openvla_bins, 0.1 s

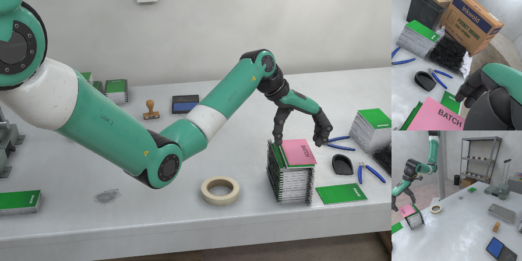R 282 22 1250, 4 86 52, 100 -6 3, 87, tips 21 4 153, 30 112 155, 6 111 155. Camera 857, -4 -86 -52

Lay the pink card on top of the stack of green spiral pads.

124 117 118 128 128 128 186 128 128 128 128 128 128 128 128 128
